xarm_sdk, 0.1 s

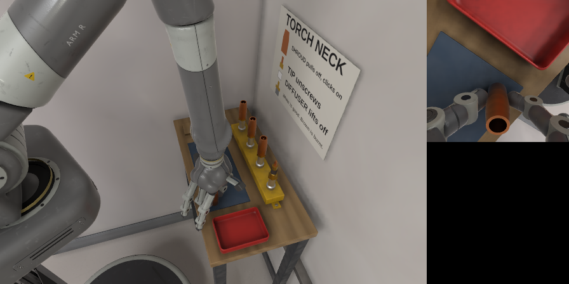R 425 -112 897, 0 0 -100, -100 -6 0, 23, tips 0 -25 175, 30 95 176, 0 21 177, -30 95 176. Base. Camera 126 -442 1611, 47 50 -73, 71 -71 -3
arm.set_servo_cartesian([425.1, -111.5, 896.8, 179.8, -0.1, -86.8])
arm.set_gripper_position(128)
arm.move_thumb(0.0, -24.9, 175.3)
arm.move_index(30.3, 95.3, 175.8)
arm.move_middle(0.0, 21.4, 177.3)
arm.move_ring(-30.3, 95.2, 175.8)
base.move(0.0, 0.0, 0.0)

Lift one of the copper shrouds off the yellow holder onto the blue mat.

arm.set_servo_cartesian([425.2, -111.5, 907.7, 179.8, -0.1, -87.4])
arm.set_gripper_position(149)
arm.move_thumb(0.0, -27.9, 175.3)
arm.move_index(30.3, 94.9, 176.0)
arm.move_middle(0.0, 22.5, 177.0)
arm.move_ring(-30.3, 94.9, 176.0)
base.move(0.2, 0.0, 0.0)
